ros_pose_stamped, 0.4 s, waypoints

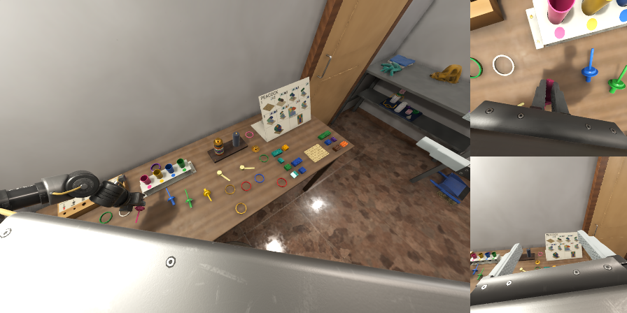R 408 -395 584, 84 53 -7, 53 -81 24, 110. L 294 476 95, 15 2 -99, 22 -97 2, 12. Base. Head 8 55. Camera 121 10 816, 57 8 -82, 14 -99 0
right_pose: {position: {x: 0.4076, y: -0.3949, z: 0.5841}, orientation: {x: -0.673, y: -0.285, z: -0.673, w: 0.110}}
right_gripper: {position: 0.1100}
left_pose: {position: {x: 0.2939, y: 0.4761, z: 0.0946}, orientation: {x: -0.991, y: -0.113, z: -0.078, w: 0.001}}
left_gripper: {position: 0.0119}
base: {forward: 0.0000, left: 0.0000, turn_left: 0.000}
head: {pan: 0.140, tilt: 0.961}

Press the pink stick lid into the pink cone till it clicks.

right_pose: {position: {x: 0.4079, y: -0.3951, z: 0.5840}, orientation: {x: -0.674, y: -0.285, z: -0.673, w: 0.110}}
left_pose: {position: {x: 0.3224, y: 0.4847, z: 0.1411}, orientation: {x: -0.949, y: -0.104, z: -0.298, w: 0.009}}
left_gripper: {position: 0.0000}
head: {pan: 0.138, tilt: 0.961}
